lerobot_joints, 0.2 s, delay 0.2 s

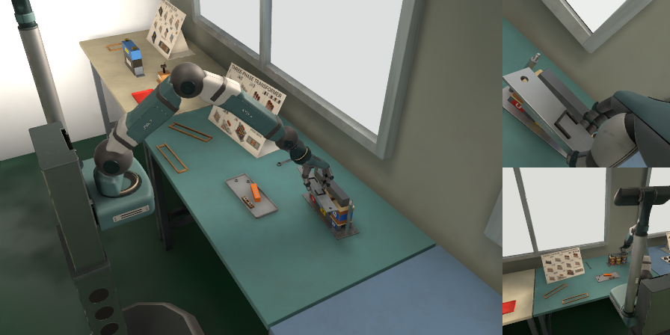R joints 23 39 93 10 -13, 658 -240 1026, -3 -13 -99, 98 -21 0, 35, tips 16 22 124, 23 72 125, 7 72 125. Torso joints 726. Base. Camera -128 -1201 1994, 39 71 -59, 87 -49 -1
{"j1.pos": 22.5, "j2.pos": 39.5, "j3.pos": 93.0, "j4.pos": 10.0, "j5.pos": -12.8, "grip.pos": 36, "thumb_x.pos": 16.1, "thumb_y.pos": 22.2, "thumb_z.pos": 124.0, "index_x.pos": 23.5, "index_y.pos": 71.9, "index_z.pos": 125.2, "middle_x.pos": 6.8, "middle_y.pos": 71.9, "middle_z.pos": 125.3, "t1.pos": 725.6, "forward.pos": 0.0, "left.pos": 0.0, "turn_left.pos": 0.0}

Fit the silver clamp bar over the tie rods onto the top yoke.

{"j1.pos": 19.1, "j2.pos": 46.3, "j3.pos": 75.0, "j4.pos": 20.7, "j5.pos": -14.5, "grip.pos": 20, "thumb_x.pos": 17.4, "thumb_y.pos": 41.3, "thumb_z.pos": 118.9, "index_x.pos": 22.4, "index_y.pos": 61.5, "index_z.pos": 123.0, "middle_x.pos": 6.3, "middle_y.pos": 62.5, "middle_z.pos": 122.5, "t1.pos": 725.7, "forward.pos": 0.0, "left.pos": 0.0, "turn_left.pos": 0.0}
